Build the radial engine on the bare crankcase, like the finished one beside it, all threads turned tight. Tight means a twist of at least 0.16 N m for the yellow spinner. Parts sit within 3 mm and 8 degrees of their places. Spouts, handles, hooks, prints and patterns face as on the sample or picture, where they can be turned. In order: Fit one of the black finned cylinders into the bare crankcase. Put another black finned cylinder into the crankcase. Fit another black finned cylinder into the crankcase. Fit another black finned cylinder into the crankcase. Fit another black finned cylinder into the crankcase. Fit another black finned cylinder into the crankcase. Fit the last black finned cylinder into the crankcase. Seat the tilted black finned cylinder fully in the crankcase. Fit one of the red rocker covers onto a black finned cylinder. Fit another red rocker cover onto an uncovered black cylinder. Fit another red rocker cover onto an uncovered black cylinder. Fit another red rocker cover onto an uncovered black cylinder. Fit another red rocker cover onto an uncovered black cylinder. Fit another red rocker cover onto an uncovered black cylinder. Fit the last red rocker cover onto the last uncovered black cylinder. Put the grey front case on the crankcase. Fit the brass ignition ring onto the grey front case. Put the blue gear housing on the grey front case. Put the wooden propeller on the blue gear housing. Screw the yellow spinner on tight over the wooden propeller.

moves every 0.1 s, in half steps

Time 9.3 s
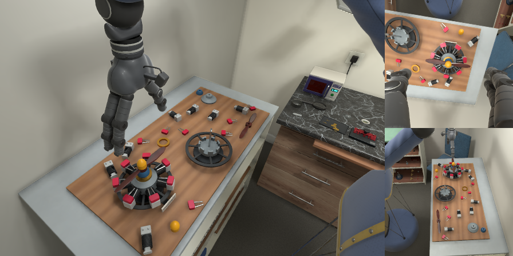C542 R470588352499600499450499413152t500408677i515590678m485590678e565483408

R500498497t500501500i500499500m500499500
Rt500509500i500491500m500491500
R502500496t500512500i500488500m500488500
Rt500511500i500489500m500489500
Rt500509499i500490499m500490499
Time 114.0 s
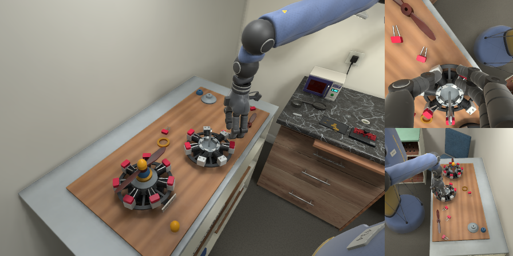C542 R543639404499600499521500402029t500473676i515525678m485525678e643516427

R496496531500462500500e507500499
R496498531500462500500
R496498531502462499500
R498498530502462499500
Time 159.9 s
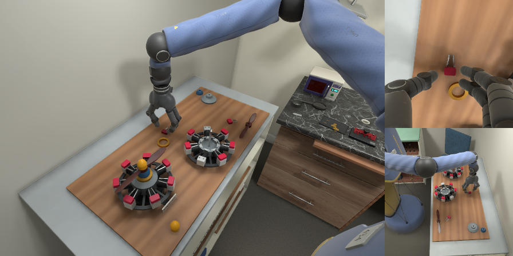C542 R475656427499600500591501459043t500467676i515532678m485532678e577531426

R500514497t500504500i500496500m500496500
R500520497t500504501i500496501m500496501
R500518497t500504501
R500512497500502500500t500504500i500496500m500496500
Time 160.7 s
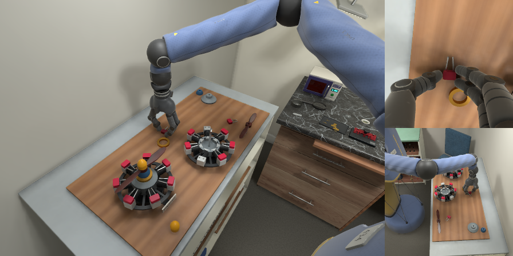C542 R474661427499600500591501458025t500475677i515522678m485522678e577534427

Rt500507499i500495500m500495500
Rt500502499i500495500m500495500
Rt500504498i500498499m500498499
Rt500508497i500496498m500496498
Rt500513496i500494498m500495498
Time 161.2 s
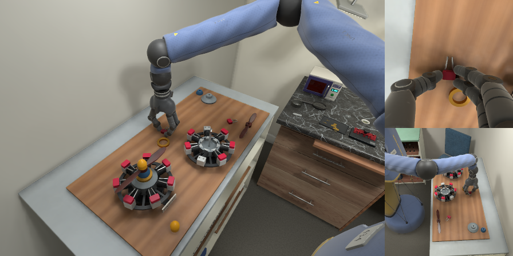C542 R474661427499600500591501458021t500476677i515519678m485520678e577534427

R502498496t500513496i500494498m500494498
R502490496t500512496i500494498
R502478496i500493497m500493497
R504454492m500492497
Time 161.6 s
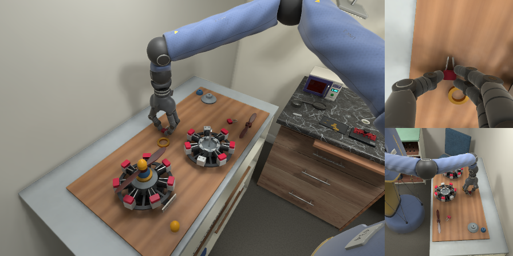C542 R475658427499600500591501458020t500478676i515520678m485520678e577533427

R509430485
R523418467502498499500
R538424448e533452494
R551442432e542460498
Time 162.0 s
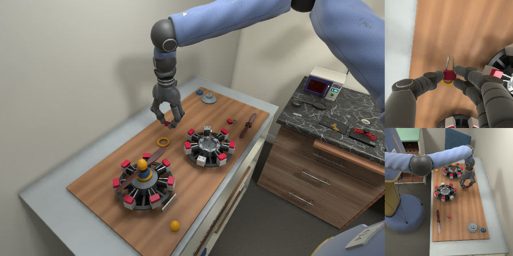C542 R481642419499600501591501459020t500478676i515520678m485520678e584524426

R558458422499498498500e545474503
R562476416e543486507
R564486412499498498500e542492508
R565490411499498498500e538494506
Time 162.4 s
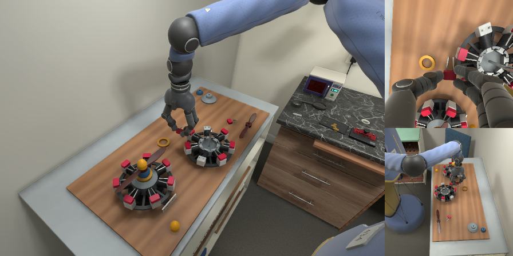C542 R495638401499600501592502460020t500478676i515520678m485520678e594519426

R565492411499498498500e535496506
R565496411e529498505
R562498414499498498500e524500504
R553506425e518504506
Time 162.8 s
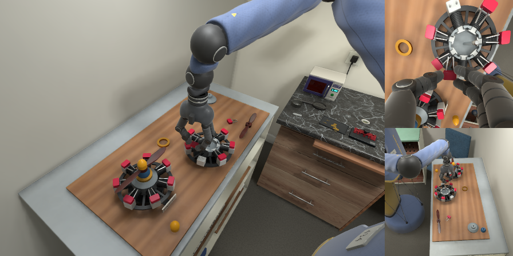C542 R508637383498600501592502461020t500478676i515520678m485520678e600517427

R544514440e508510507
R526520462e501514507
R508520484
R501512494
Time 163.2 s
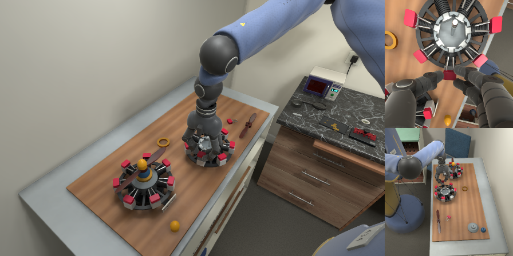C542 R513641376499600501592501461020t500478676i515520678m485520678e600518428

R500502497499498498500
hold
hold
R500502497
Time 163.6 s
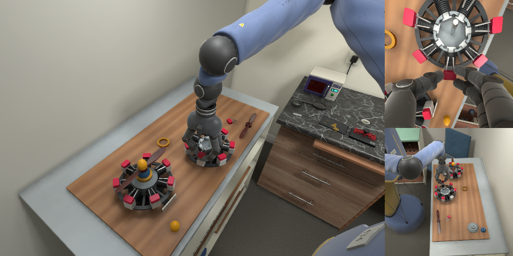C542 R513642376500600500593501462020t500478676i515520678m485520678e600519428

R500504500
R501504502
R500504500
R500506497
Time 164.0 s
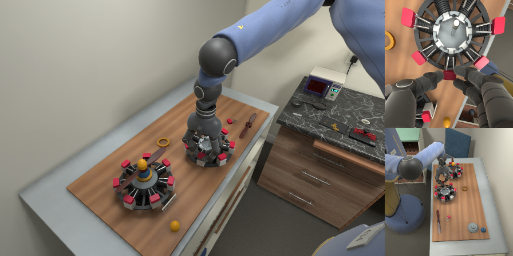C542 R513643377500600500593500462020t500478676i515520678m485520678e600520428

R499508496
R499510496
R500510497
R500510497
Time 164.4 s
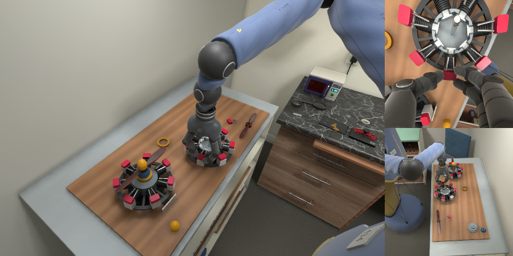C542 R513645377500600500593500462019t500478676i515520677m485520678e599521429

R499508498t500509497
R500506497
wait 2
R500500497t500507498i500494499m500494499
R500496497t500502500i500498500m500498500
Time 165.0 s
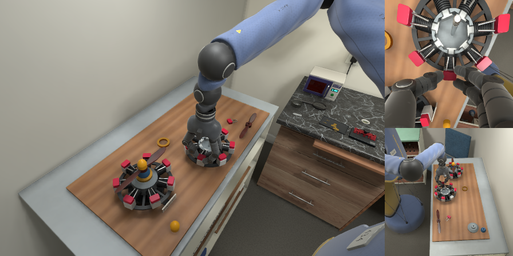C542 R513646377500600500593500462019t500478676i515520677m485520678e599522429

R500496497t500499500i500501500m500501500
R500494497t500498500i500502500m500502500
R499488498t500497499i500503499m500503499
R501480502t500496500i500504500m500504500
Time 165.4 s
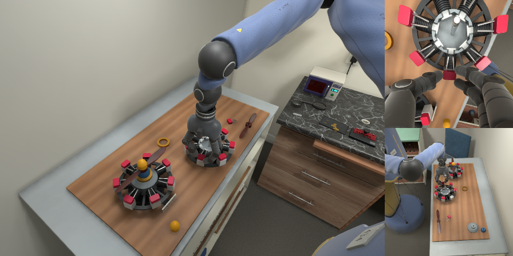C542 R513645377500600500593500462024t500476677i515522678m485522678e600521429

R510472520500504500500t500489500i500512500m500513500
R524470544500508500500t500490500m500512500e562490505
R540476570500518500500t500492500m500509500e584500510
R548486587500528500500i500504500e594512513
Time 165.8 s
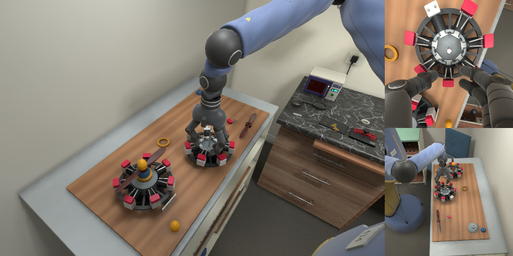C542 R517640384499600500591501458044t500466677i515532678m485533678e611519429

R550492593500534500500e593518511
R551496595500534500500e590520508
R550496593502534499500
R551496592502534499500e572504497
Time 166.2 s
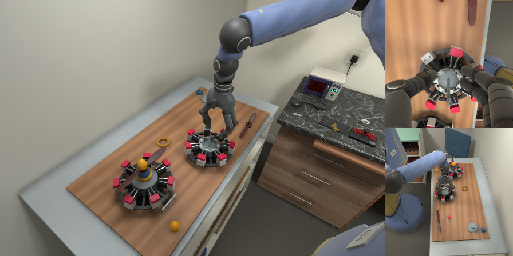C542 R529639408499600499575500434048t500464677i515534678m485535678e631523431

R550496593502534499500e565488490
R550496593502534499500e562500492
R550500593502534499500e560518499
R551506595503534500500e553524499
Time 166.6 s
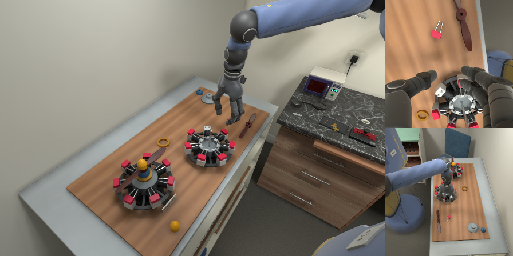C542 R541639429499600499556499417048t500464677i515534678m485535678e645523429

R549522589504532499500
R543540578502532499500
R529554556502528499500
R517560532503522500500
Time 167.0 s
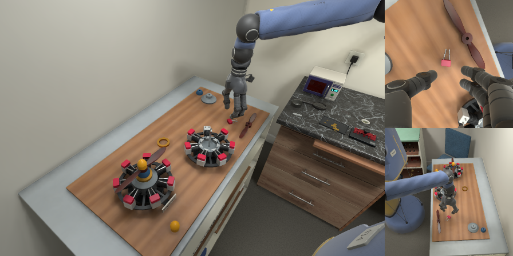C542 R550647446499600499535499406048t500464677i515534678m485535678e653530431

R507548512503512500500
R503530500
R499510496e499520506
R499502496
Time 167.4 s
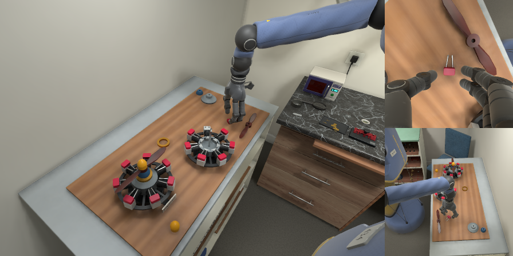C542 R551655448499600499530500405048t500464677i515534678m485535678e653535432

hold
hold
R500500497t500504500i500496500m500496500
R499506498t500505500
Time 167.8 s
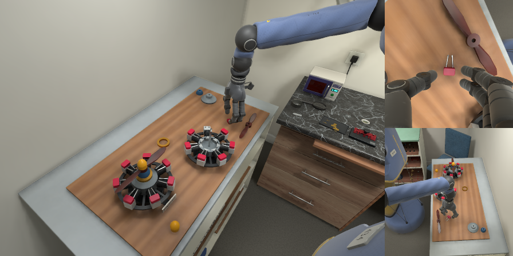C542 R551656448499600500530500405047t500465677i515534678m485534678e653536432

R499514498502502499500t500505500i500496500m500496500
R500518497t500505500i500496500m500496500
R500518497t500505500i500496500m500496500
R499514498t500505500i500496500m500496500
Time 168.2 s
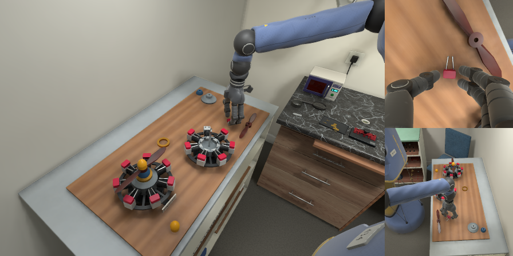C542 R551660448500600500529500404035t500471677i515529678m485529678e652538433

R499508498t500505500i500496500m500496500
R499504496t500505500i500496500m500496500
Rt500505500i500496500m500496500
Rt500505500i500496500m500496500
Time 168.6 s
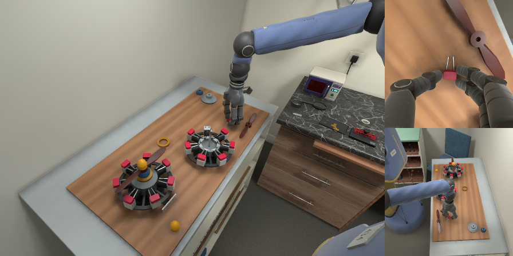C542 R551661448500600501529501404026t500476677i515524678m485525678e652539433

Rt500505500i500496500m500496500
Rt500503499i500499500m500496500
Rt500501499i500501500m500496500
Rt500503499i500499500m500501500
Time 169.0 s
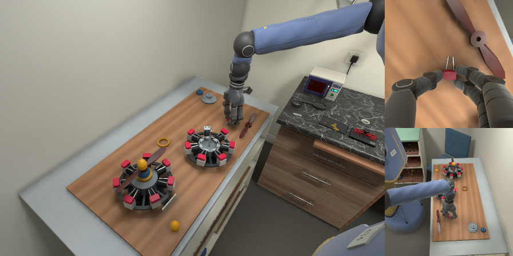C542 R551661448499600501529501404023t500477677i515523678m485521678e652539433

Rt500506498i500496499m500498499
R500496497t500510497i500493498m500496498
R500490497t500512497i500492498m500493498
R499480496t500510497
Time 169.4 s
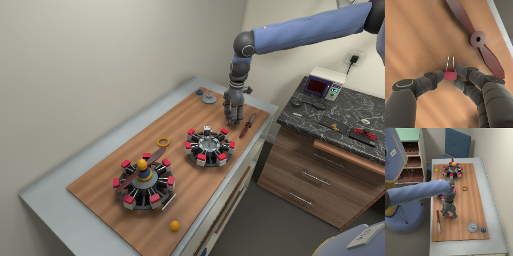C542 R551661448500600500529500404020t500479676i515522678m485521678e652539433

R494464489500508500500i500492497
R488454484500516500500i500491497m500493498
R482460481500526500500e490482497
R481472479500534500500
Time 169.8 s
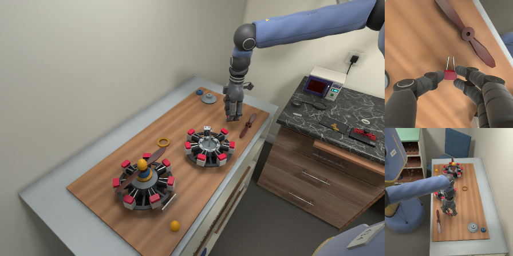C542 R549654447499600500521501402020t500479677i515522678m485521678e651535432

R481480479500538500500
R480480480499538498500
R480480480499538498500
R480482478500538500500
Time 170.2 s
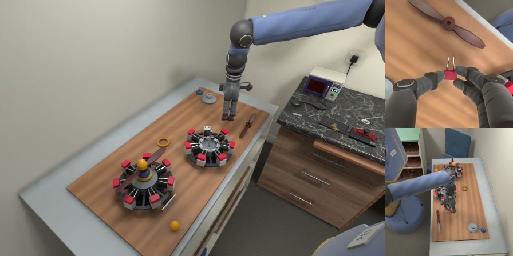C542 R544649442500600500489500401020t500479677i515522678m485521678e648534433

R482484476500538500500e486496501
R480482478500538500500
R478482479500538500500
R479486476500538500500e481496502
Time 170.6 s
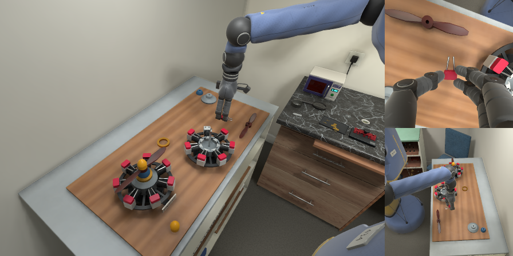C542 R540646438500600500461500408020t500479677i515522678m485521678e644533433

R479486476500538500500e476474496
R480484478500538500500e478472494
R480484478500538500500e480484498
R480486478500536500500
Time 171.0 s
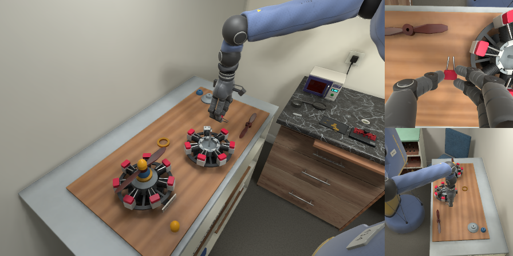C542 R536644434500600500439500421020t500479677i515522678m485521678e639527432

R479486476500538500500
R479486476500538500500
R479488476500538500500
R479488476500538500500e483498501
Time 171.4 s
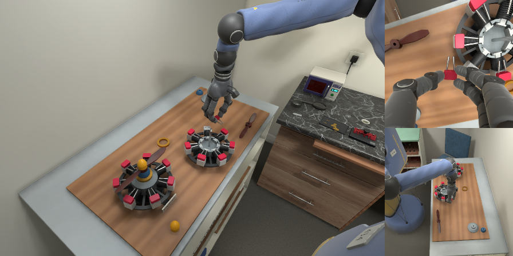C542 R531641429500600500417500445020t500479677i515522678m485521678e635527432

R479486476500536500500e479486496
R479486476500538500500e475470491
R478488474500538500500e477476493
R476490476501538502500e480490498
